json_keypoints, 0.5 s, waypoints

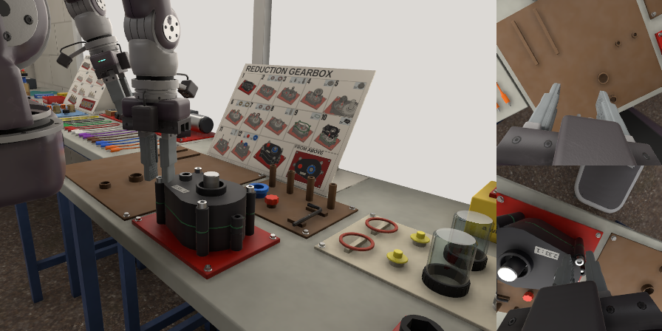R 286 -111 979, -1 -1 -100, -53 85 0, 21. L 374 192 1047, 25 -17 -95, -59 -80 -1, 57. Base. Camera 13 -607 1168, 66 69 -30, 73 -69 3
{"right": {"points": [286.6, -110.8, 1098.7, 296.7, -128.8, 978.7, 275.1, -94.1, 978.6]}, "left": {"points": [344.9, 213.0, 1161.4, 351.6, 161.3, 1046.7, 397.1, 223.0, 1047.2]}, "base": [0.0, 0.0, 0.000]}

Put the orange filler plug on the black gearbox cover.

{"right": {"points": [300.0, -115.4, 1122.2, 314.0, -131.8, 1002.5, 285.5, -102.5, 1002.1]}, "left": {"points": [345.0, 213.5, 1161.7, 351.1, 161.2, 1047.2, 396.5, 223.0, 1047.1]}, "base": [0.1, 0.0, 0.000]}
